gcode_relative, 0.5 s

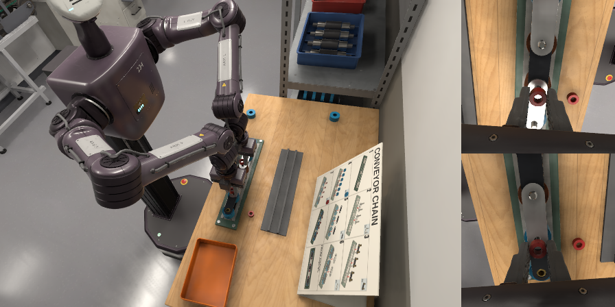R 450 -130 89, 0 0 -100, 100 0 0, 21. L 449 -5 90, 0 0 -100, -100 0 0, 21. Base. Camera 692 -545 944, -28 53 -80, 94 31 -12

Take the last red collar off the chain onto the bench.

T1 G91 G1 X-7.0 Y-3.8 Z3.0 A0.0 B0.0 C0.0 S0.0
T2 G91 G1 X8.6 Y2.9 Z2.7 A0.0 B0.0 C0.0 S0.0
